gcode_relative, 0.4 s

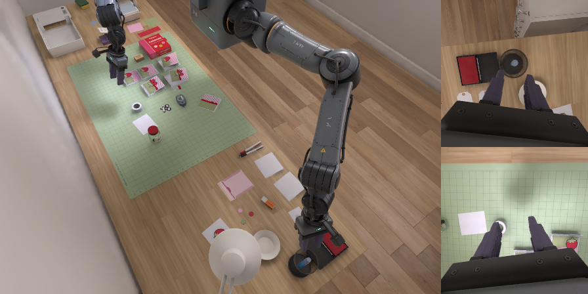R 467 -188 176, 33 7 -94, 20 -98 0, 50. L 227 861 197, 10 35 -93, 96 -29 0, 38. Base. Camera 579 879 1066, -30 -46 -84, -84 54 1

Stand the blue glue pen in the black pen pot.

T2 G91 G1 X-6.6 Y-21.1 Z19.1
